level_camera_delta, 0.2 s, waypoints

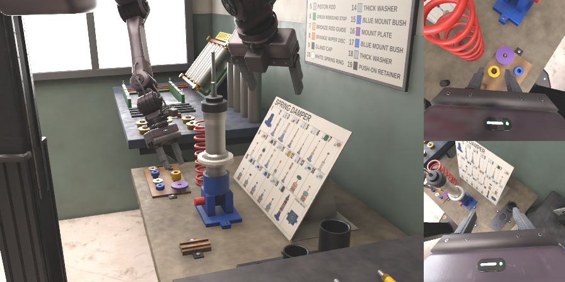R 115 163 825, 29 81 52, 87 0 -49, 83. L -135 506 1316, 36 87 -35, -70 0 -71, 47. Base. Camera 575, -1 31 95, 100 3 0

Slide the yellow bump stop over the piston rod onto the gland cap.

R500500499 L504521495499500499500 B500500500
